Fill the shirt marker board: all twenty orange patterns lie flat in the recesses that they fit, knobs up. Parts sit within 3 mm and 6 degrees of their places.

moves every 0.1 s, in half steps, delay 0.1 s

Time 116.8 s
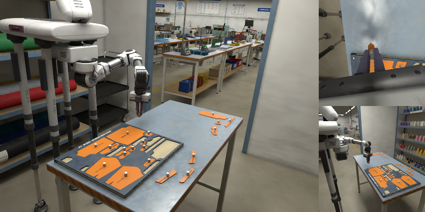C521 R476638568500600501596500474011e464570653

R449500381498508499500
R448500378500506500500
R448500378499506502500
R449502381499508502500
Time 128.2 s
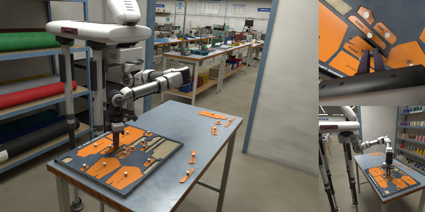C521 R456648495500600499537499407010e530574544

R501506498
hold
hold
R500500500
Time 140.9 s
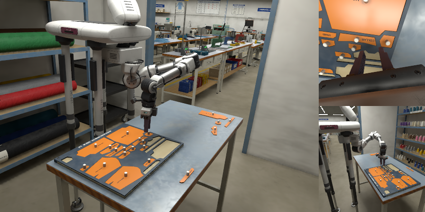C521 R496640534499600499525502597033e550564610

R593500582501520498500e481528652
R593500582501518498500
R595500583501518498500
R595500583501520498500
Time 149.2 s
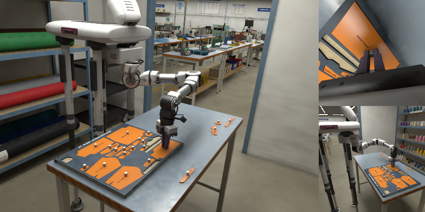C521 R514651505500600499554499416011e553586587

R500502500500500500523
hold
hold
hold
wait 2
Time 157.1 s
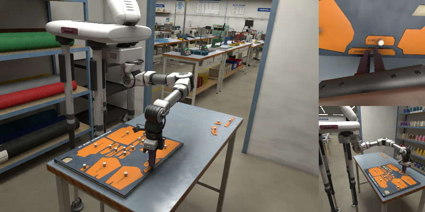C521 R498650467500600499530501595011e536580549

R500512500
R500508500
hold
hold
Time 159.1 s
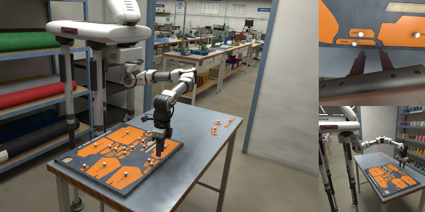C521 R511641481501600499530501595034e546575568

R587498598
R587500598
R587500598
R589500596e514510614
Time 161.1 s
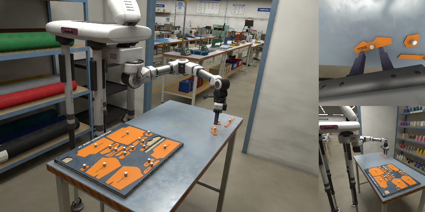C521 R590643569500600500530500595034e543579646

hold
R498528499
R498554499
R500552500
R500532500
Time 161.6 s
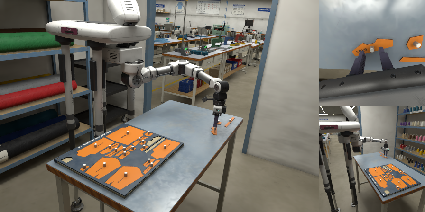C521 R590651569500600500530500595034e544583646

R500516500
R500504500
R500500500
R500500500498500499466
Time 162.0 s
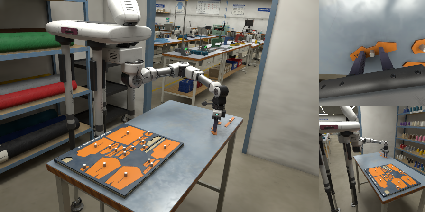C521 R590654569500600500530500595034e544584646

R500500500
hold
hold
hold
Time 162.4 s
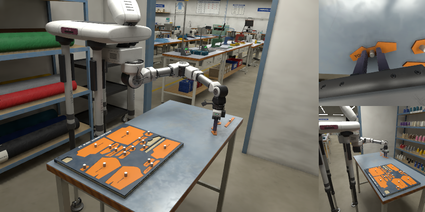C521 R590654569500600499530501595011e543584646

hold
hold
hold
R500470500
R498442499e497478500
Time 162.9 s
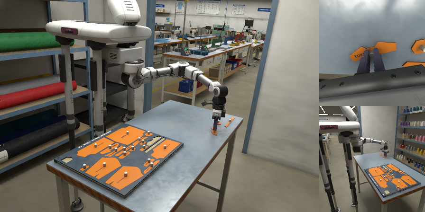C521 R590652569501600499530500595011e543583646

R487438494500502500500
R469450484502504501500
R438462468502506501500
R410474455500510500500
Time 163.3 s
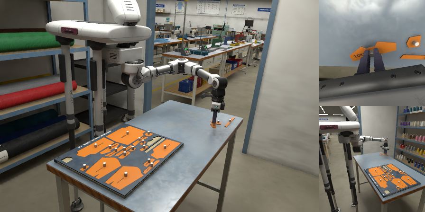C521 R582640565500600500533500595011e542577646

R397486449500512500500
R392492445499512502500
R389498445499512502500
R391498446500512500500
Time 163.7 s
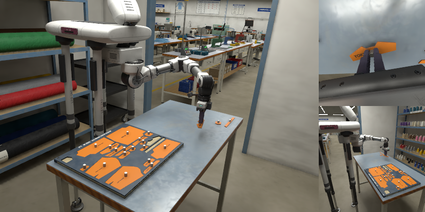C521 R559638554501600500541500591011e543574643

R391498446500512500500
R389500445499512502500
R389500445499512502500e523498436
R391500446502512501500
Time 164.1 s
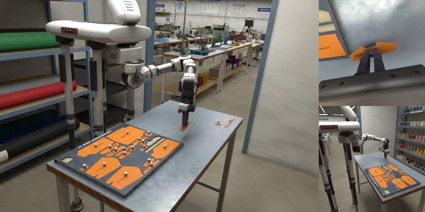C521 R535638542501600499549500587011e548571631

R391502446502512501500
R391506446499512502500
R394508449499512502500
R402512451499510502500
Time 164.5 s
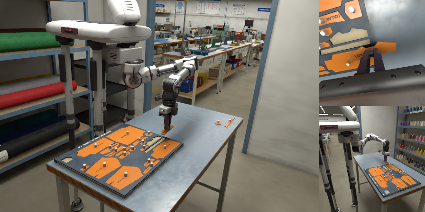C521 R511639530501600500557500582011e551569610

R426520463500508500500
R456528478500506500500
R479534490
R494538498
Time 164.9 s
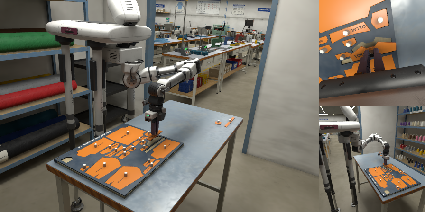C521 R500645525501600500560500580011e552571597

R500530500
R500516500
R500506500
hold
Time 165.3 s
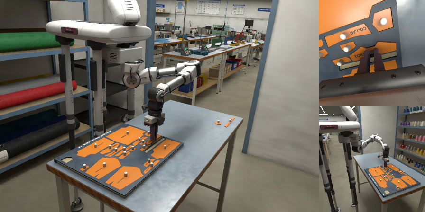C521 R500650524501600499560500580011e552573596

hold
R502502501
R502504501
R500508500
R500510500
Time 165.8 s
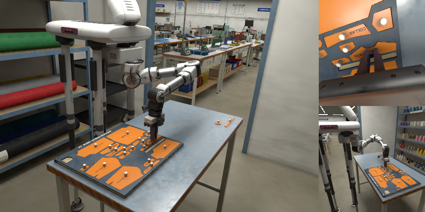C521 R500651525501600499560500580011e552573596

R500508500
hold
R500502500
hold
R500502500500500500523
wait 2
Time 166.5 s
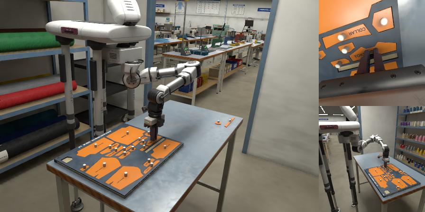C521 R500651525501600499560500580011e553574596

hold
hold
hold
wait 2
R500472500
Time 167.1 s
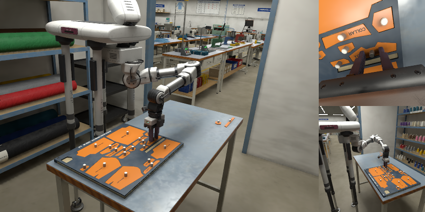C521 R500652525501600499560500580034e553574596

R504446501
R516448509500502500500
R531468519
R560482538500504500500e501506579
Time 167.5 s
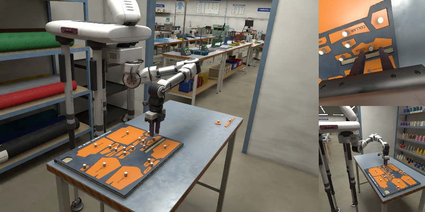C521 R502643526501600499561500579034e552569602

R587488555500508500500
R602494563500510500500
R605498565500508500500
R606500567500508500500
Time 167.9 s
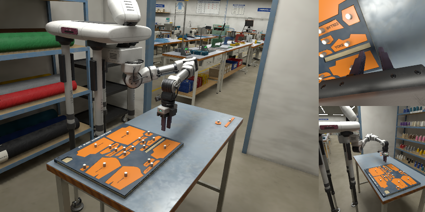C521 R521640538500600499566500576034e549572627

R606500567500510500500
R606500567501510498500
R606502567501508498500
R606502567501508498500
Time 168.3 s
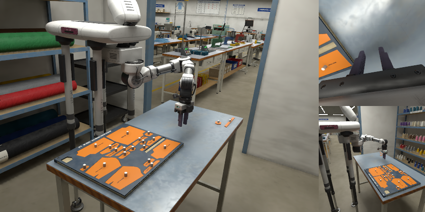C521 R545640553500600499571500571034e543575645

R605500568500508500500e474520552
R603500567500508500500
R605502565501510498500
R606502567501510498500
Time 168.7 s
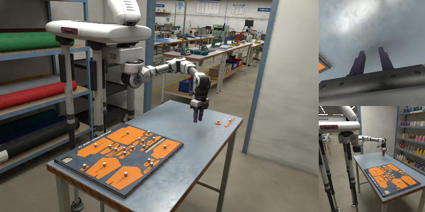C521 R568640567500600499575501566034e538579654

R606502567501508498500
R606502567501508498500
R606502567501508498500
R605502565500508500500
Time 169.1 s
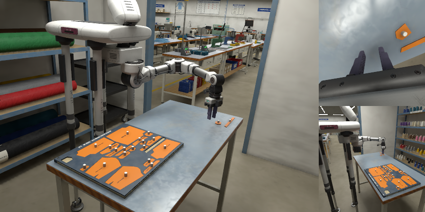C521 R591640582500600500579500561034e538581655

R605504565500510500500
R603508564500510497500
R595510557500508497500
R572512542501506498500
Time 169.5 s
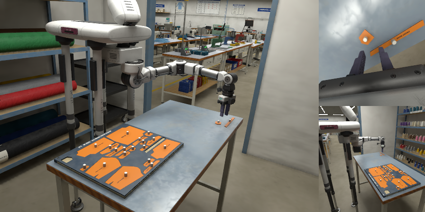C521 R616642598499600499583501555034e541584650

R545514525
R521510510
hold
hold
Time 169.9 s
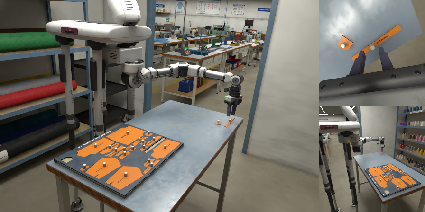C521 R622643602499600500584501554034e543585647

hold
hold
hold
R500500497
hold
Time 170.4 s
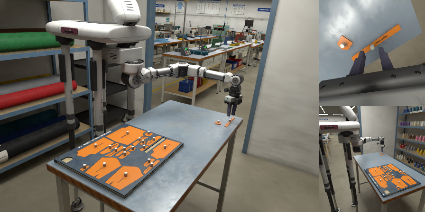C521 R622643602500600500584500554034e543585647

hold
hold
R500528500
R502552501501500498500
R500552500
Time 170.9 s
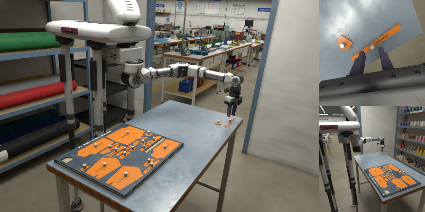C521 R622647602500600500584500554034e543588647

R500532500
R500514500
R500504500
hold
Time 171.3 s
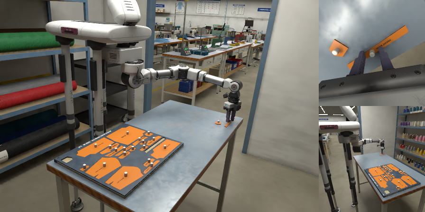C521 R622653602501600500584499554034e544590647

R500500500500502500466
hold
hold
hold
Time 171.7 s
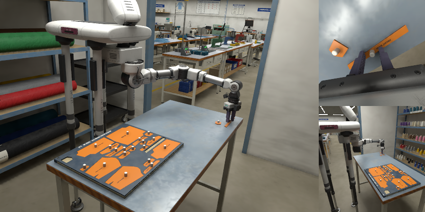C521 R622654602501600501585499553034e544590647

hold
hold
hold
hold
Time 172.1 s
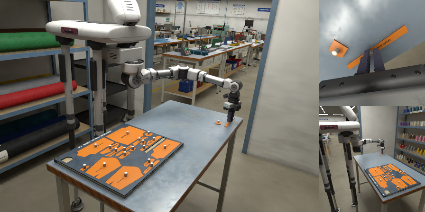C521 R622654602501600500584499553010e544590647

hold
hold
R500500503
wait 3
R500472500
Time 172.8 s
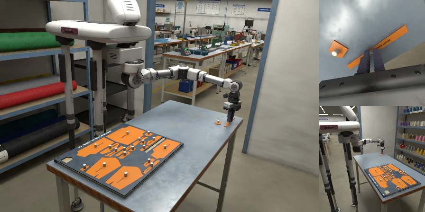C521 R622653602500600501584499553010e543590647

R498444499
R487438491
R470448477
R441462455
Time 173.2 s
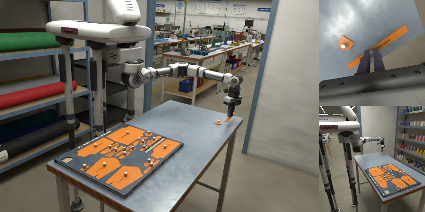C521 R618642599501600501584499553010e542584648

R416474439e484488525
R402486427e483490523
R397494423499498502500e490488512
R396498422e494494508
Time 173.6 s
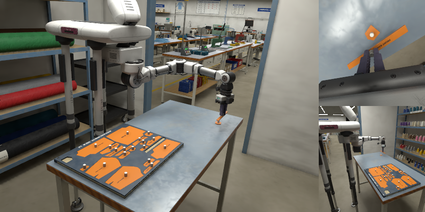C521 R598638584501600501584498554010e539580653

R396498425e499494502
R394500423499500502500e504490493
R396498422e510490482
R396498422
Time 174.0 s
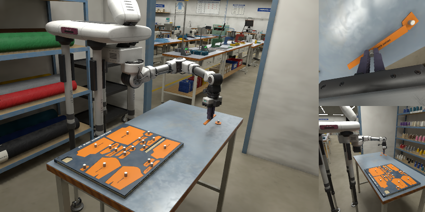C521 R576638568501600501584499554010e540578651

R396500422
R396500422
R396500422
R396500425
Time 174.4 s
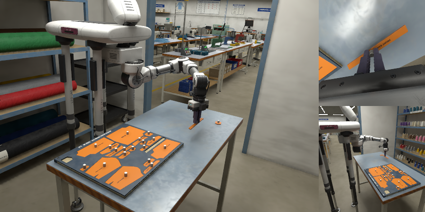C521 R553638551501600500584499554010e545575641

R396498425
R396498425
R396500425
R396504425
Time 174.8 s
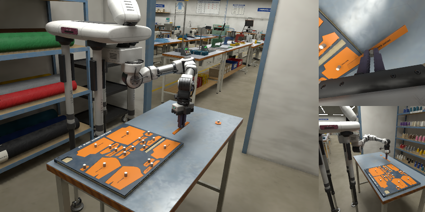C521 R530638535501600500584499554010e550572622

R397506423
R400508426
R405512433e499504387
R429520450e496510412
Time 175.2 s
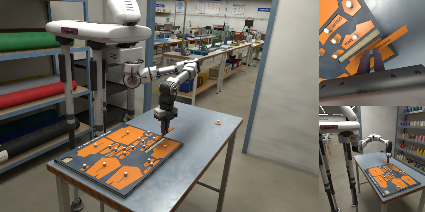C521 R508640519501600500584499554010e552571596

R458526469e497514445
R482534484
R494538495
R500530500500500500500
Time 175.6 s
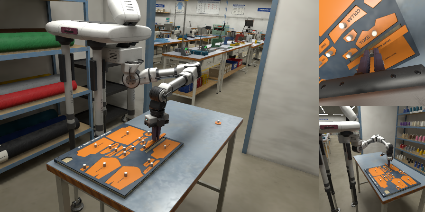C521 R502647514501600500584499554010e552575588

R502516501
R502506501
hold
hold
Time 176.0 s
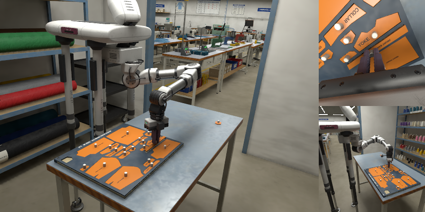C521 R503650514501600500584499554010e552576588

R500500500
R500502500
R500508500
R500512500
R500508500
hold
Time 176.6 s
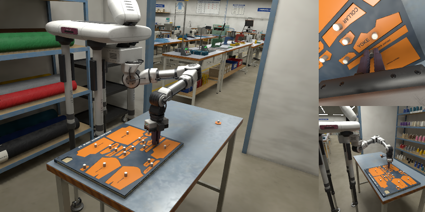C521 R503651514501600500584499554010e552576588

hold
R500500500500500500523
hold
hold
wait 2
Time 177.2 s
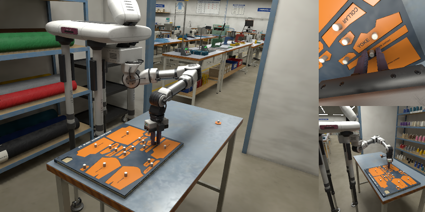C521 R503651514501600500584499554034e552576588

hold
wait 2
R500474500
R503448503
R514450512
